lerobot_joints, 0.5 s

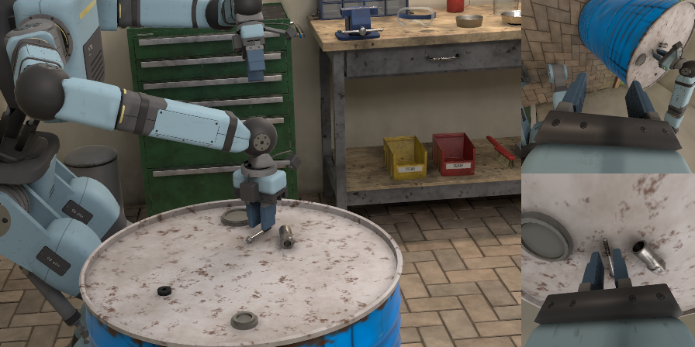R joints 98 78 -116 91 -89 71 -43, 526 -633 906, 0 0 -100, 82 -58 0, 18. L joints 84 5 -77 90 -96 70 -94, 545 -171 1099, 6 -52 -85, 4 -85 52, 63. Torso joints 289. Camera 490 -2130 1559, 2 94 -35, 100 -5 -6
{"right_j1.pos": 97.6, "right_j2.pos": 78.4, "right_j3.pos": -116.5, "right_j4.pos": 91.1, "right_j5.pos": -88.9, "right_j6.pos": 71.1, "right_j7.pos": -42.6, "right_grip.pos": 19, "left_j1.pos": 84.1, "left_j2.pos": 5.4, "left_j3.pos": -77.3, "left_j4.pos": 89.8, "left_j5.pos": -95.7, "left_j6.pos": 70.4, "left_j7.pos": -94.0, "left_grip.pos": 67, "t1.pos": 288.5}

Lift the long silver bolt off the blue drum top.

{"right_j1.pos": 95.9, "right_j2.pos": 77.8, "right_j3.pos": -116.8, "right_j4.pos": 90.4, "right_j5.pos": -89.0, "right_j6.pos": 69.1, "right_j7.pos": -42.6, "right_grip.pos": 19, "left_j1.pos": 84.1, "left_j2.pos": 5.4, "left_j3.pos": -77.3, "left_j4.pos": 89.8, "left_j5.pos": -95.7, "left_j6.pos": 70.4, "left_j7.pos": -94.0, "left_grip.pos": 67, "t1.pos": 288.5}
